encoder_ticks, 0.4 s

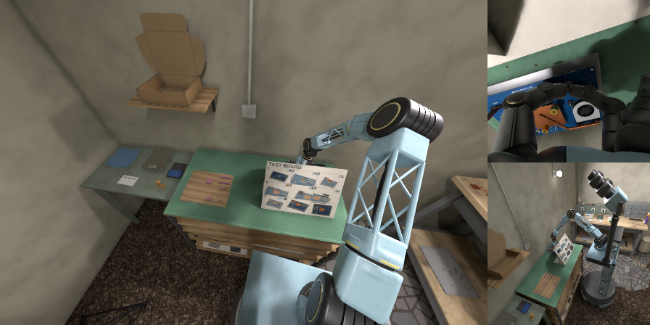R joints 15 55 24 94 -31 37 -52, 771 32 860, 0 3 -100, 23 97 3, 0, tips 0 -14 158, 30 124 157, 0 9 160, -30 125 157. Torso joints 590. Base. Head 15 48. Camera 16 224 1740, 65 17 -74, 26 -97 0
2216,2679,2320,3121,1695,2467,1460,0,0,-14,158,30,124,157,0,9,160,-30,125,157,590,0,0,2048,2218,2593

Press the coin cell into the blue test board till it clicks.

2212,2690,2315,3117,1692,2460,1462,0,0,-11,157,30,122,159,0,4,158,-30,123,159,590,0,0,2048,2218,2593
